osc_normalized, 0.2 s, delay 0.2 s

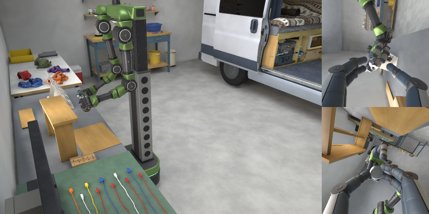R 360 -43 201, 11 99 7, -87 12 -48, 20, tips 0 -18 143, 12 20 146, -12 19 146. L 360 -12 199, -13 -99 0, 0 0 -100, 44, tips 0 34 145, 12 -27 147, -12 -28 147. Base. Camera 726 1966 1045, -43 -79 -43, -88 48 -1

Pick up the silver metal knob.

[0.000, 0.000, 0.000, 0.000, 0.000, 0.000, 0.91, 0.000, 0.000, 0.000, 0.000, 0.000, 0.000, 0.000, 0.000, 0.000, 0.009, 0.072, -0.002, 0.000, 0.000, 0.000, 0.37, 0.000, 0.000, 0.000, 0.000, 0.000, 0.000, 0.000, 0.000, 0.000, 0.000, 0.000, 0.000]
